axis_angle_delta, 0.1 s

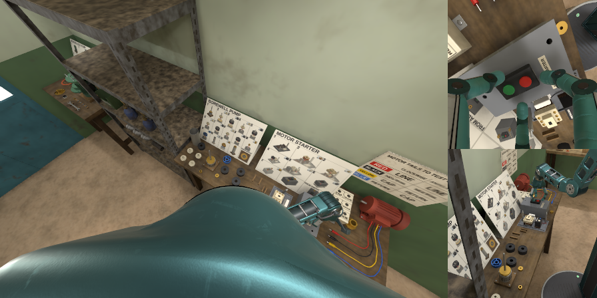R 278 -406 119, 0 0 -100, -11 99 0, 58, tips 0 -37 152, 32 18 153, -32 19 153. Base. Camera 97 11 912, 51 9 -85, 17 -99 0

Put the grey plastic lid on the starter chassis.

position: 0.0 0.1 -1.4; gripper: 5.8; thumb: 0.0 0.0 0.0; index: 0.0 0.0 0.0; middle: 0.0 0.0 0.0
base: 0.0 0.0 0.0
